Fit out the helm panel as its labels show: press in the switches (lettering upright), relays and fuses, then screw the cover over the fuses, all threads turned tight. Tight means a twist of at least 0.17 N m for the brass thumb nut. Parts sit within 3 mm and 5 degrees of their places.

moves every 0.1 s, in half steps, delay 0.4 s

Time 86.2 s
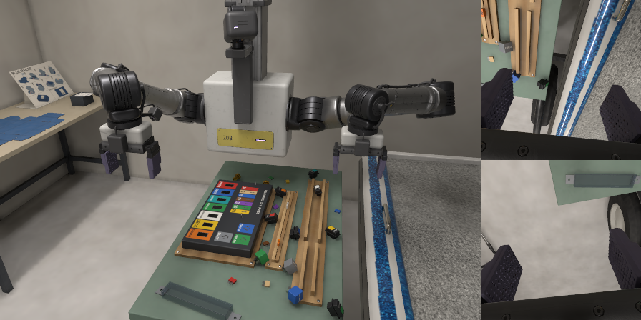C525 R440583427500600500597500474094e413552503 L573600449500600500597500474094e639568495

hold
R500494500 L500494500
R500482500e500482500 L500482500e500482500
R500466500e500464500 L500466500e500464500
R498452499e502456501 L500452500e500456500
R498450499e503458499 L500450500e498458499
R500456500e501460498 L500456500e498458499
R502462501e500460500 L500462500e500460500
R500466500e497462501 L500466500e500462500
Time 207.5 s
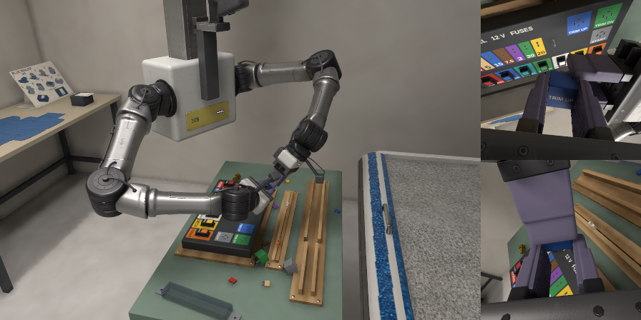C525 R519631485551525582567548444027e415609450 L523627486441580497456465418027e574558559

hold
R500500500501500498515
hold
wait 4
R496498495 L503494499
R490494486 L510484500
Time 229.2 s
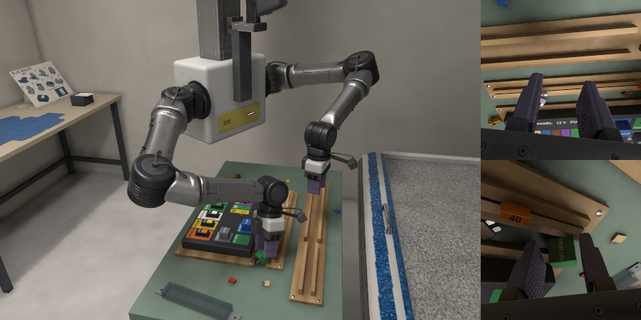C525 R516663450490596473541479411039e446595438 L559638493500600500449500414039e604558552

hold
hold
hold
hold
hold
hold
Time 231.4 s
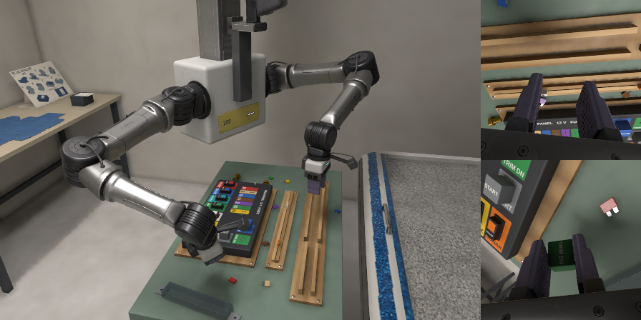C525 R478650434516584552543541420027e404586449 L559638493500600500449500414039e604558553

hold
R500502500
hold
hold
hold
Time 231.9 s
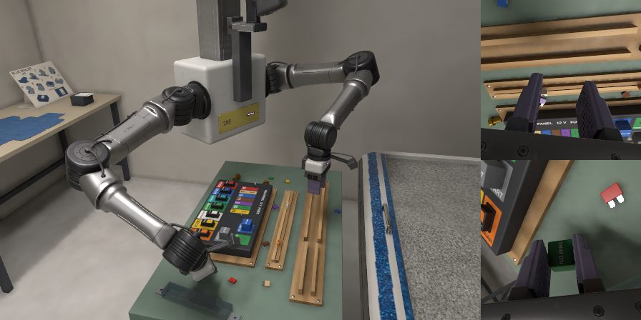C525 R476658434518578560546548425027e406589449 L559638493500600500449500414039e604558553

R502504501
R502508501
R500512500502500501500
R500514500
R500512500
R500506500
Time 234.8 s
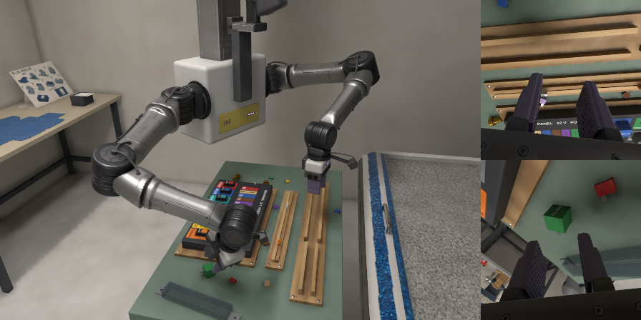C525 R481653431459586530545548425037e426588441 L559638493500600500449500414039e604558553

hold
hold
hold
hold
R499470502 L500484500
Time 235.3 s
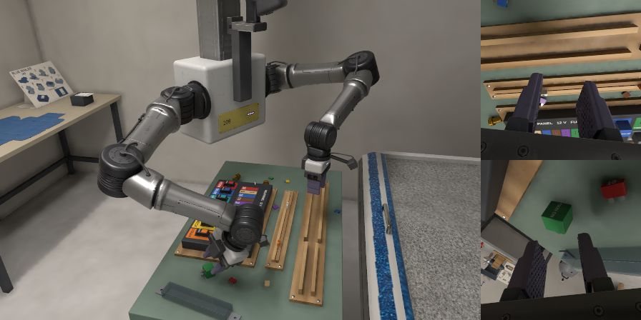C525 R479656433449583522545548425037e429588440 L559638493500600500449500414039e604558553

R500438500 L500470500
R499406497 L500466500
R498390499e486444500 L500470500
R499402502e493434500 L500480500e499490504
R500428500e497446501 Le496490499
R500464500e499470502
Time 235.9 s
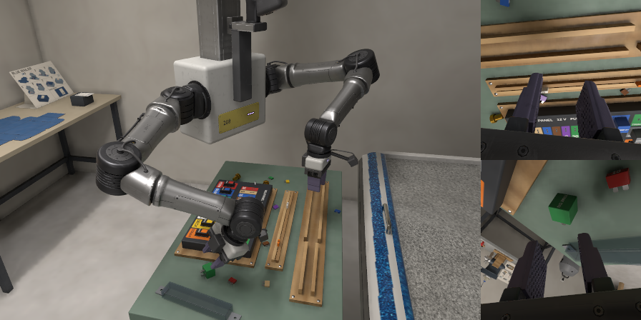C525 R480649433449583522545548425037e427586440 L559635493500600500449500414039e604556553

Re503492499 L500500500
hold
hold
hold
hold
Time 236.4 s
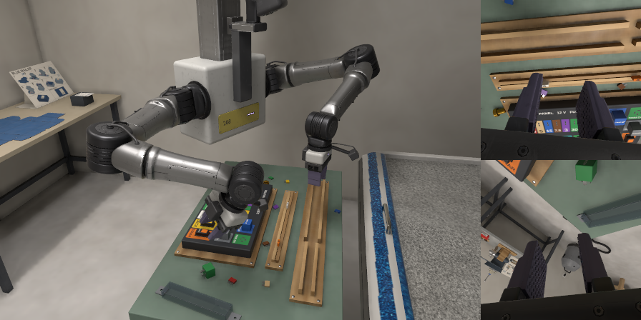C525 R479627432450583522546547425037e425573440 L559630493500600500449500414039e604553554

B500500496
B500500485
B500500470
B500500455
B500500444
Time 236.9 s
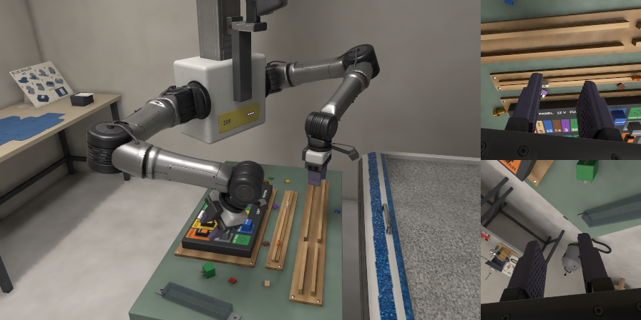C525 R479627433449583522545548425037e425573440 L559630493500600500449500414039e604553554

B500500436
B500500432
B500499432
B500499437
B499500444
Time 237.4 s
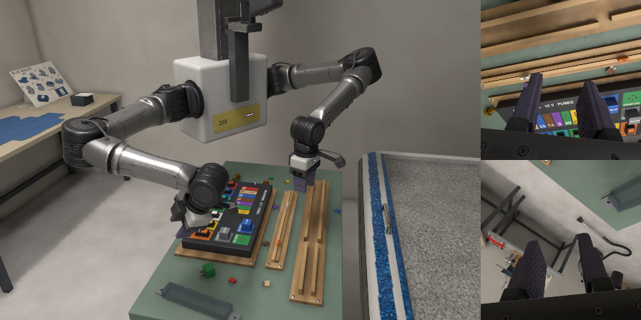C525 R457627435453583530533548419037e407573450 L545630483500600500436500423039e600553539

B500500455
B500500470
B500500486
hold
hold
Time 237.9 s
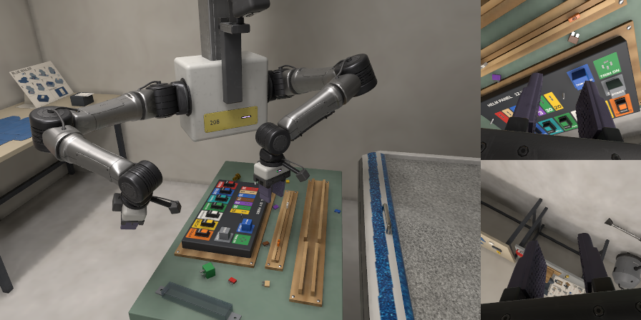C525 R423627446462583540513548413037e378573473 L520630471500600500420500440039e586553512

hold
hold
hold
hold
hold
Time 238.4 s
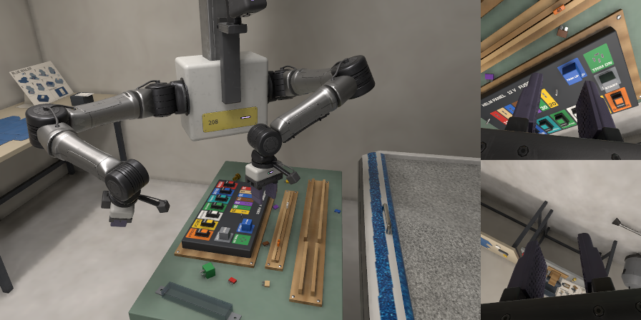C525 R418627448463583542510548413037e372573479 L516630470500600500418500443039e582553506

R500502500 L500502500
R500514500e500514500 L500514500e500514500
R500530500e500530500 L500530500e500530500
R499538502e500540500 L499538502e500540500
R500536500e500538500 L499534502e500536500
R500524500e500526500 L500524500e500524500
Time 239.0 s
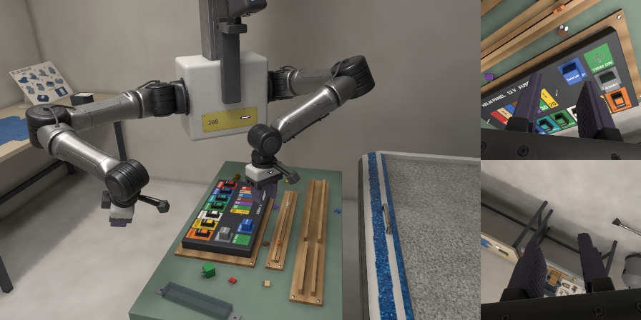C525 R418628448463583542509548413037e372573479 L516631470500600500418500443039e582553506

hold
hold
hold
hold
hold
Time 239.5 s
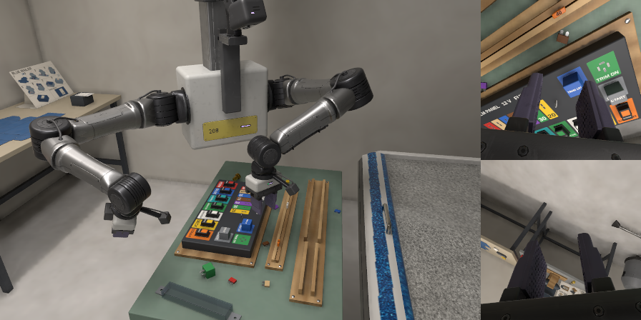C525 R418636449463583542509548413037e372582479 L516639470500600500418500443039e582562506

R523504494495496489505 L498484499492492509500
R551506486490492479500 L497464498484482520500
R581512480486490471500 L495434497477474530500
R602516475485488468500 L492410497474470538500
R610518473484488470500 L491398499475468544500
R607522474484488470500e546504468 L493402500477468545500
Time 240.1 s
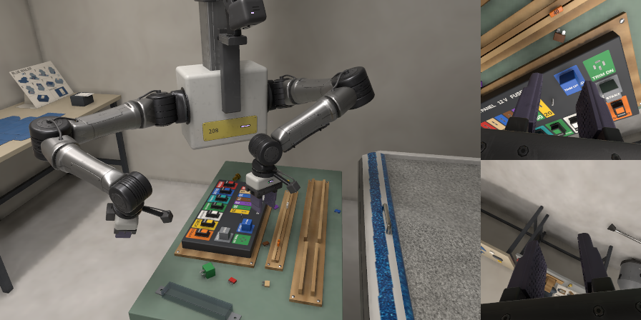C525 R421636448467586539514545412037e372582478 L515637470495600496420493440039e584561507

R607526474483488472500 L493426500481476538500e541484542
R604532474480488472500 L494456498488484528500
R601542476480488472500 L497482498494492515500
R591552480482488473500 L498496499499498504500
R564554488485492480500 L500500500
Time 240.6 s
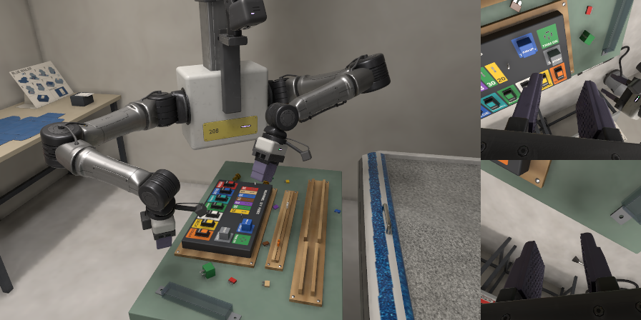C525 R449642441490597523534525410042e382584471 L513612469465588468450453427039e599554520

R535548495489494488500
R513536499494496494500
R503522499
R500510500
hold
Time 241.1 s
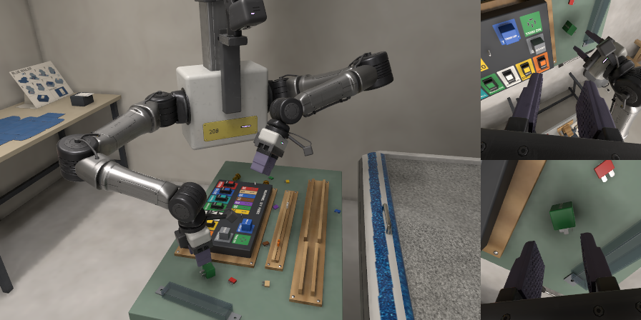C525 R472654436510599508546503411042e394591464 L513608469458583463459446426039e603553524

hold
hold
R493510496
R490520493
R489528495
R492534497
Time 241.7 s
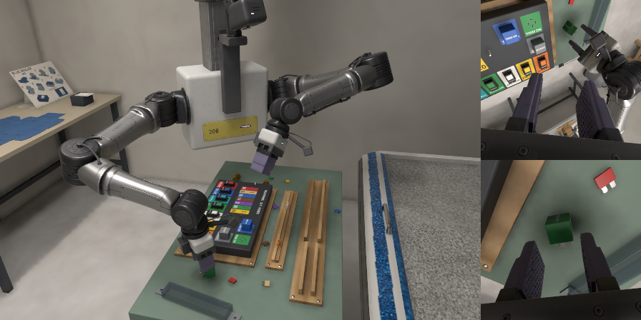C525 R473658436511599507547501412042e395593464 L513608469458583463459446426039e603553524

R497532498
R502526501
R502518501
R502512501
hold
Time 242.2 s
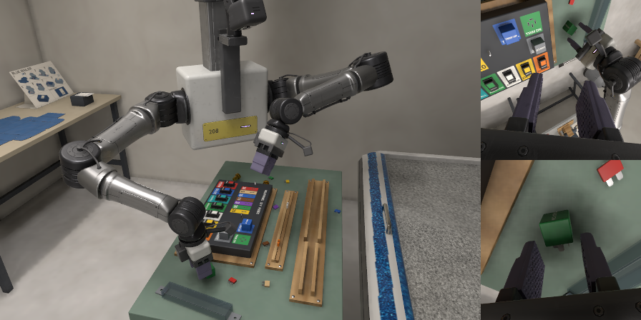C525 R471664435511599507547501412042e394596465 L513608469458583463459446426039e603553524

R500502500
R500500500498500499460
R500500500500500500460
R500500500500500500460
hold
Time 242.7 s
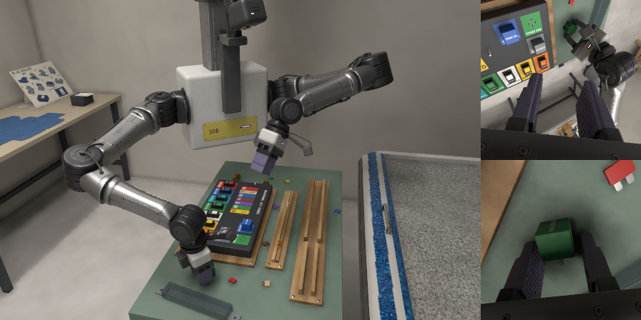C525 R472669435511599507547501412042e395598465 L513608469458583463459446426039e603553524

R500500500500500500464
hold
hold
hold
hold
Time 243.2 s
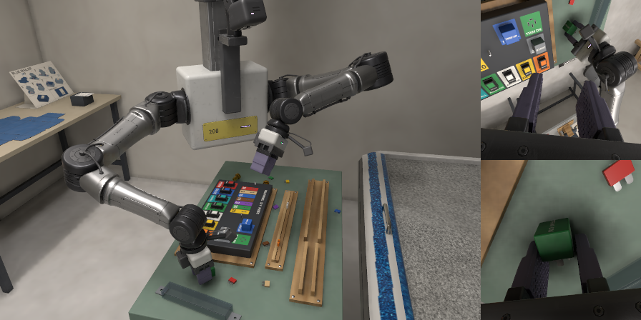C525 R472669435512599506547500412028e395598465 L513608469458583463459446426039e603553524

hold
R500488500
R502472501501498498500
R508450506509496494500
R517434514521492487500e496474499
R540424534535484477500
R562420551546478468500
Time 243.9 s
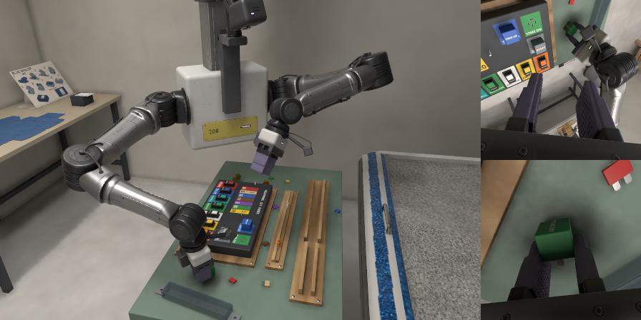C525 R472667435512599506548500412027e395598465 L513608469458583463459446426039e603553524

R577426562550476462500
R580434564551476457500 L498504499500500500505
R578442563552478455500 L488524489
R573448559548482458500 L477544480
R555462544539486464500 L474552478
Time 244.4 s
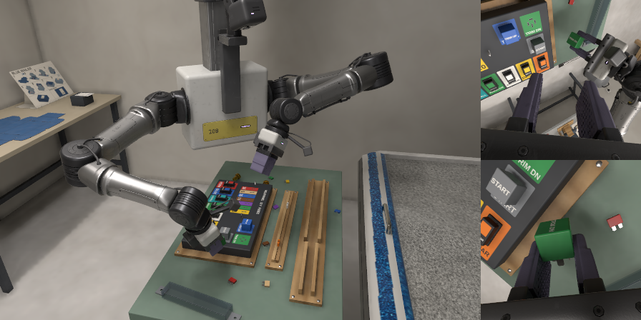C525 R482648444528589537560514422027e396594464 L513608469458583463459446426039e603553524

R534478528528492473500 L476548479
R517490514517496482500 L481534485
R507494507510498490500 L490520490
R503498502505498496500 L496508495
L498504499e496494499
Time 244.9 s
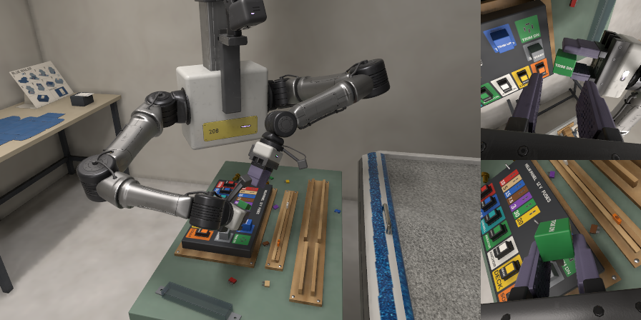C525 R500634459544551574579517441027e406605462 L508618465458583463459446426039e599557518

R500500500500500500500e498494499
hold
hold
hold
L496506495
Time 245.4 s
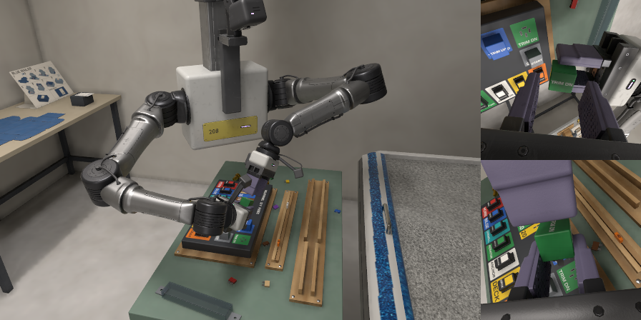C525 R502633460546543578581515444027e408608462 L506622463458583463459446426044e596560515

L490514490
L488520489
L490520490
L492516494
L495510497
L499504497
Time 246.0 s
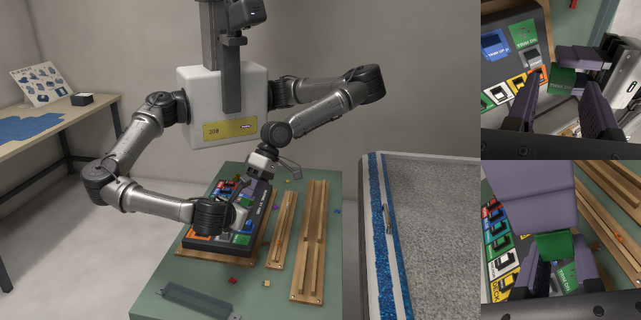C525 R502633460546543578581515443027e408608462 L505623462458583463459446427044e594561514

hold
hold
L500500500500500500460
L500500500498500499460
L500500500498500499460
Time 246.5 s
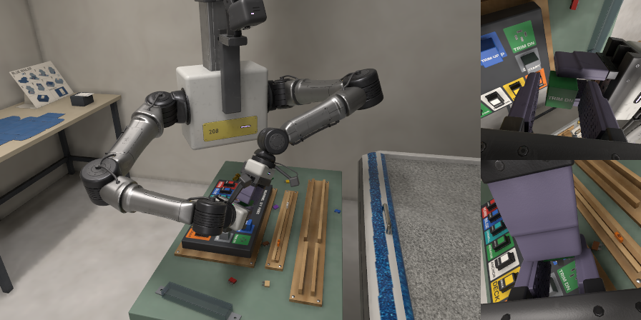C525 R502633460546543578581515443027e408608462 L503627461458583463459446426044e593563512

L500500500500500500500
L500500500500500500460
hold
hold
hold
hold
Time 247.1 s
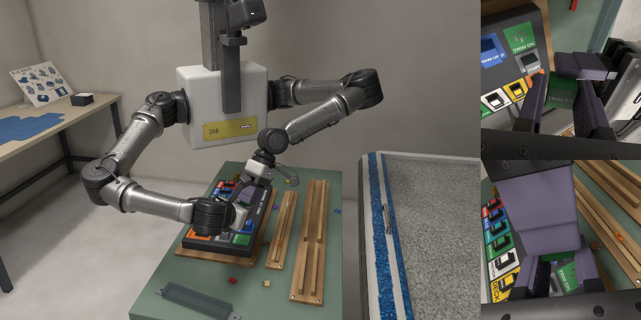C525 R502633460546543578581515443027e408608462 L503627461459583462459446427028e593563512

hold
R500500500500500500515
hold
hold
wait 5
R497498493
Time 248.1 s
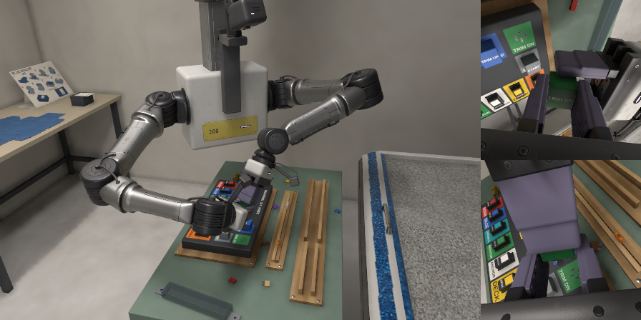C525 R502633460546543578581515443036e408608462 L503627461459583462459446427027e593563512

R490492483
R475486473497498498500 L503494502
R454482464491498499500 L507486507
R433476474477492499500 L520482513503498499500
R413468497457482495500 L541484521504498498500
R419460530444474494500e420446526 L566494528510496492500e545482537
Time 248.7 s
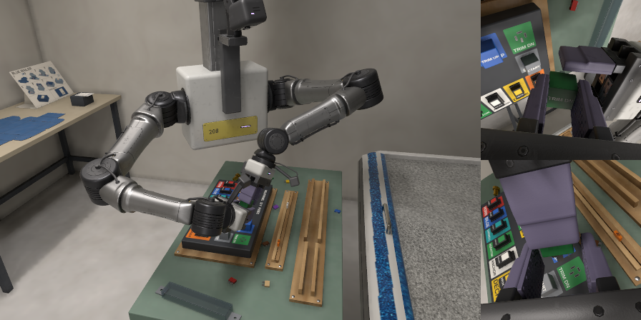C525 R501632459546543578581515443042e408607462 L503627461459583462459446427027e592563512

R448458566437470496500 L589510536521490487500e546482543
R480460593438466499500 L581532531531484480500
R505462607441462501500 L544560518539478471500
R521462611446460505500 L494576498538476468500
R533464612452462506500e561444471 L449576482532478471500
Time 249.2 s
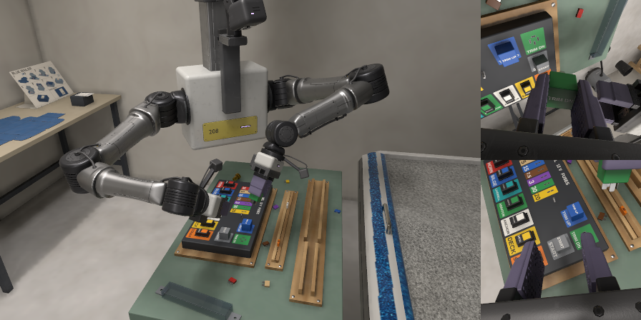C525 R482624456539563567588496452042e393598466 L512623465461585464459450424027e600560518

R546468611456462509500 L424564473524482475500
R557472609459464511500 L412552469518488481500
R570476600465466513500 L421540473512492486500
R580478593468466515500 L441528480506494492500
R581484577474472514500e671434500 L465522488
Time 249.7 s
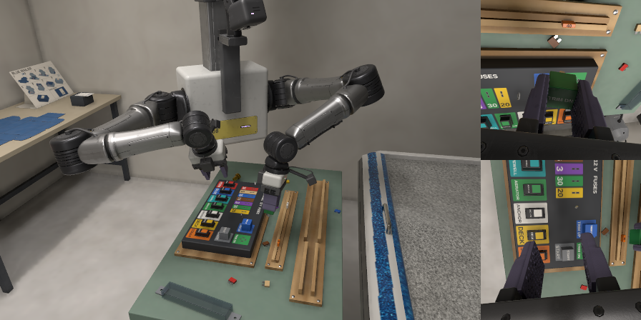C525 R484614484520592534598481492042e394585464 L518639468488599489468486406027e589561510

R572492551482480509500e631450514 L486518495500500500500
R547498527489488505500 L498512499
R519500511 L498506499
hold
hold
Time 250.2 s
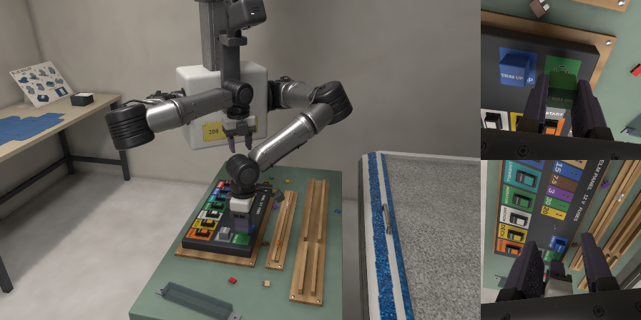C525 R502607510502600505596497528042e437566458 L500649461500600500474500403027e565569498

hold
hold
L500504500
L500510500
L499512502
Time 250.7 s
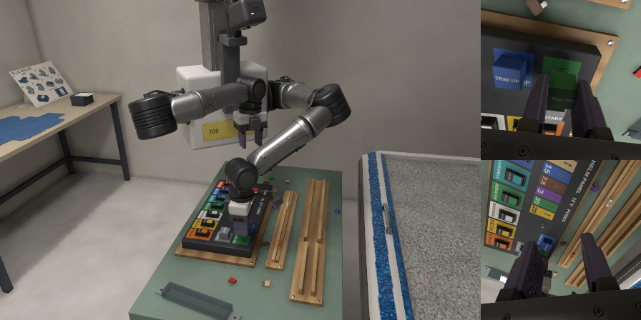C525 R508607514500600500594500533042e447562460 L500651461500600500474500403027e565571498

L500510500
L500510500
L500512500
L502514501
L502520501
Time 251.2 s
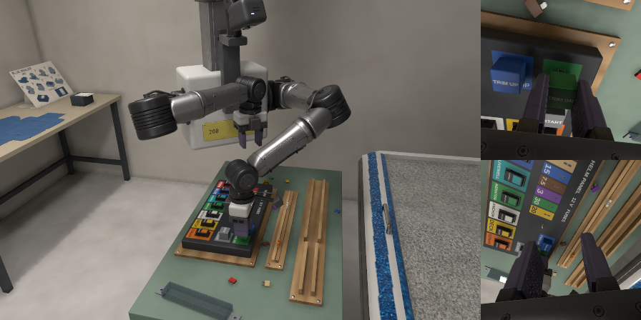C525 R508607514500600500594500533042e447563460 L500653461500600499474499403027e564572498

L502524501
L502528504
L502532504
L502532504
L502528504501500498500
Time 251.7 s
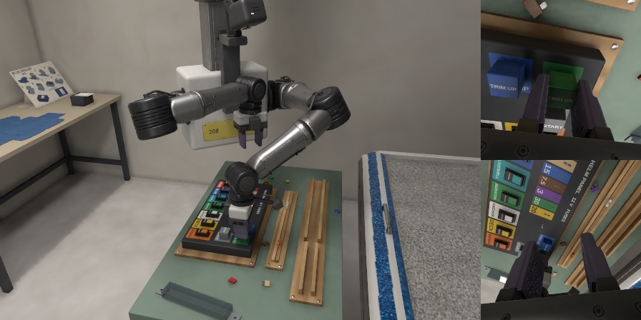C525 R509607514500600500594500533042e447563460 L500655462500600500474500403027e564573498

hold
L502518501
L502506501
L502500501
L500496500
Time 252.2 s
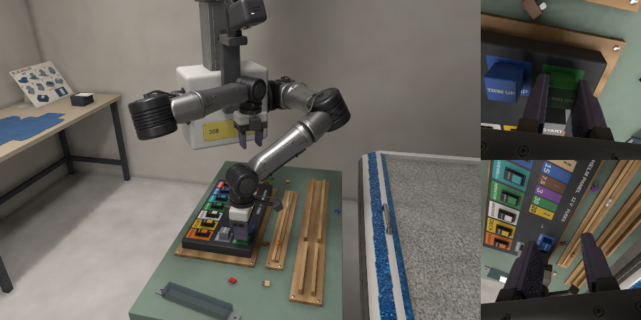C525 R509607513500600500594500533042e447563460 L500656461499600500474500403027e564574498

hold
hold
L500496500498500499512
hold
hold
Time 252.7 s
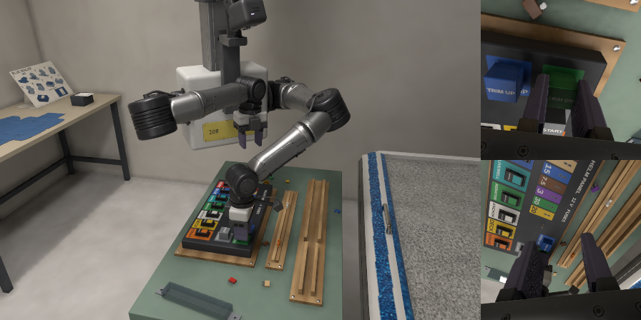C525 R508607514500600500594500533042e447563460 L500656461499600500474500403027e564574498

hold
hold
R500500500
L502492501
L500480500
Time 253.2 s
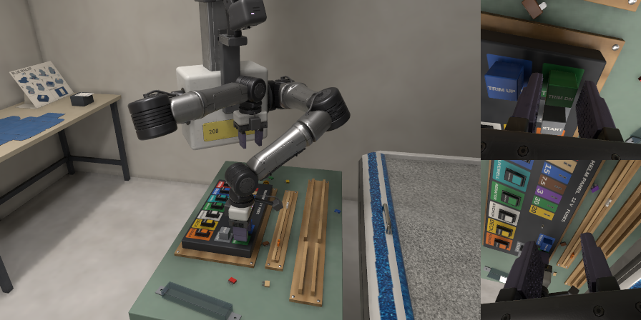C525 R508607514500600500594500533042e447563460 L500655461500600500474499403039e564573498

L506466502501506498500
L514456507501520498500e518470510
L537454520500538500494e541462518
L570462540502554501500
L596474555502564501500
L605484559500564500500
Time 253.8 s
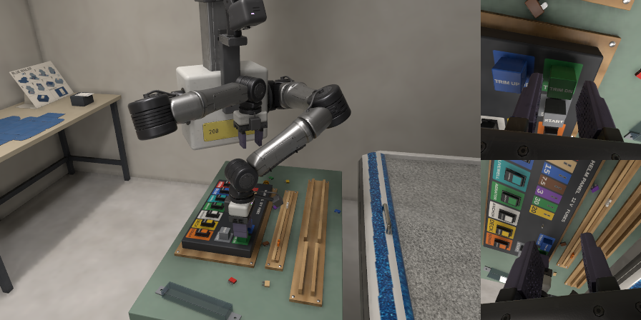C525 R508607514500600500594500533042e447563460 L500651462501600500472500404039e565571498

R504500491 L607492560500562500500
R509500470 L607500563503560499500
R517500446 L609504564501560498500e599498574
R524500429 L608506561501558498500e590496581
R525500430 L608510561503558499500
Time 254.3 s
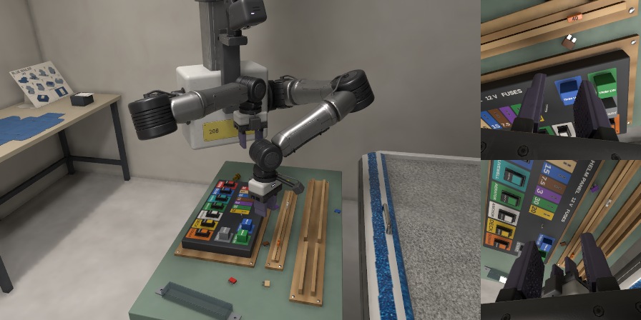C525 R509607514500600500594500533042e447563460 L520642473500600499430499429033e586563508

R519500443 L607514560503558499500
R512500465 L607520560500560500500
R505500486 L606524562500560500500
L602532560501562498500e568546614
L597542556501566498500e556562610
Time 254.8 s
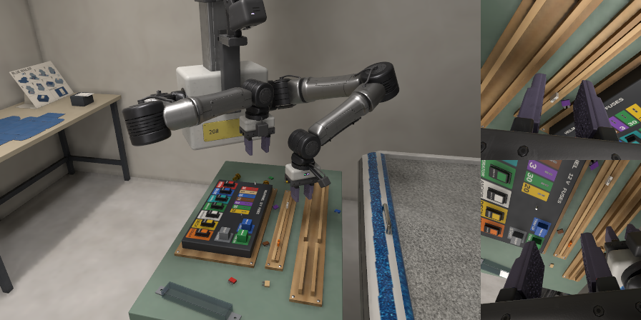C525 R514607499500600500594500533042e443566459 L550643490500600500402500478033e613563530

L578546545500560500500e538558591
L547544527500544500500
L520538509500526500500
L507526500501512498500
L501516498
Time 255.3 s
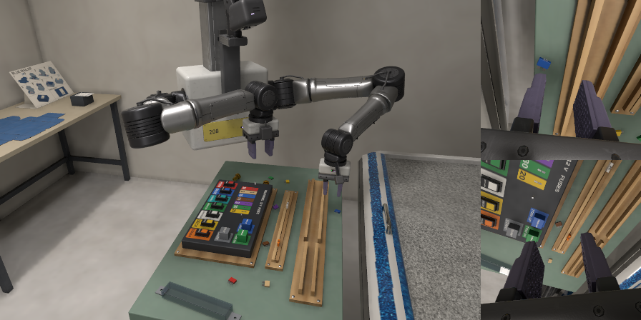C525 R515607495500600500594500533042e442567458 L578650507500600500407500536033e632574560

L500508500500500500500
hold
hold
hold
L501508503
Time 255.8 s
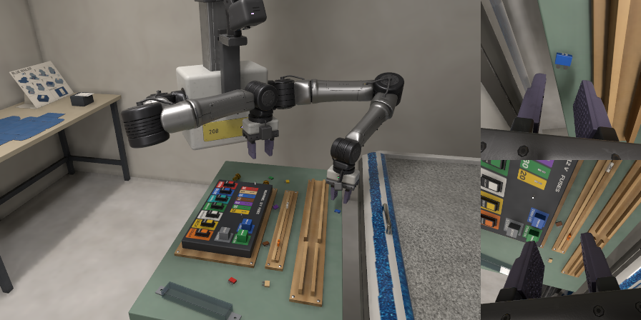C525 R515607495500600500594500533042e442567458 L585659510500600500418500557033e635580566

L502520504e502520504
L502530504e504528505
L502534504e502528501
L502530501e501516498
L502524501
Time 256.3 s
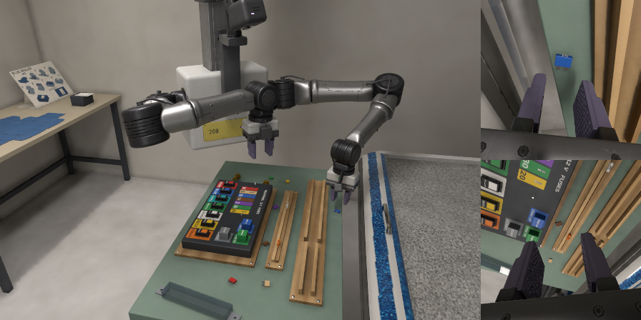C525 R515607495500600500594500533042e442567458 L585661511500600500418500557033e635581566

L500516500
L500510500
L500506500
hold
hold
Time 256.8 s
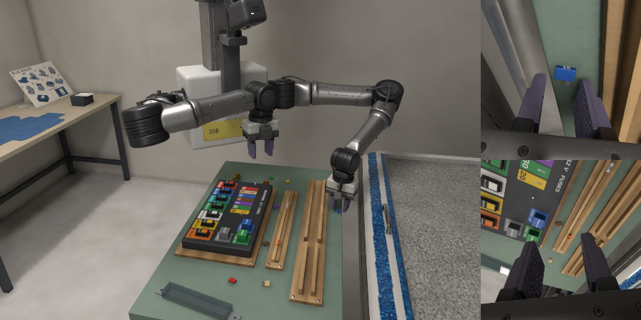C525 R515607495500600500594500533042e442567458 L586669511500600500418500557033e635587566

L500500500500500500467
hold
hold
hold
hold
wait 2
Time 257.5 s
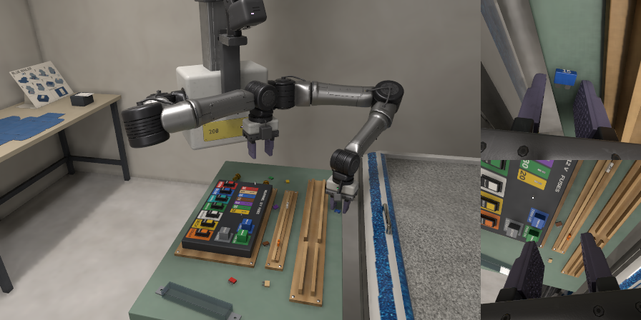C525 R515607495500600500594500533042e442567458 L585670511500600500418500557028e635587566

hold
R511502502498490492493 L500486500
R522508503495478482500 L498470499
R540516505491468474500 L493456500506510506500
R555524508485460468500 L485446497513524513500
R563530511481458468500 L470442491519540525500
